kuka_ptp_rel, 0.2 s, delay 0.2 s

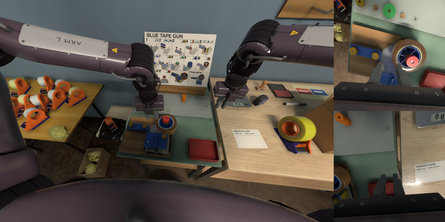R joints 129 39 -124 104 -75 26 -30, 484 -206 1042, 0 0 -100, 0 -100 0, 16. L joints 123 30 -117 117 -69 21 3, 417 104 1006, 1 0 -100, 16 -99 0, 33. Torso joints 735. Base. Head 6 53. Camera 130 7 1438, 60 6 -80, 10 -100 0

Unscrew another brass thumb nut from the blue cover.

R: PTP_REL {A1 -0.07, A2 -0.06, A3 0.00, A4 -0.03, A5 0.04, A6 -0.03, A7 0.04}
L: PTP_REL {A1 0.12, A2 -3.29, A3 1.61, A4 2.84, A5 2.04, A6 -0.85, A7 -6.27}
